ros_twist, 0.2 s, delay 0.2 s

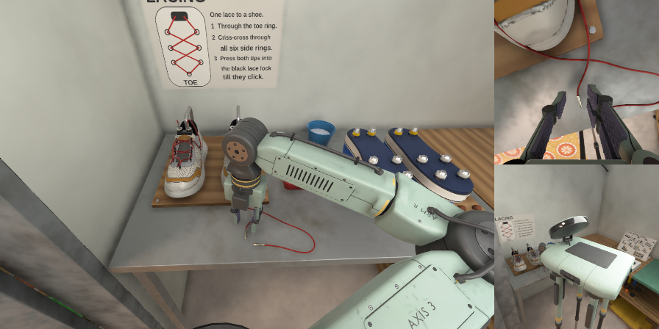R 553 -119 37, 0 0 -100, -57 -82 0, 36. Base. Head -17 41. Camera 236 -24 516, 72 -22 -66, -29 -96 0

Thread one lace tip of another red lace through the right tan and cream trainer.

twist: {linear: {x: 0.000, y: 0.000, z: 0.000}, angular: {x: 0.00, y: -0.01, z: 0.09}}
gripper: {position: 0.036}
cmd_vel: {linear: {x: 0.000, y: 0.000}, angular: {z: 0.00}}
head: {pan: 0.00, tilt: 0.00}
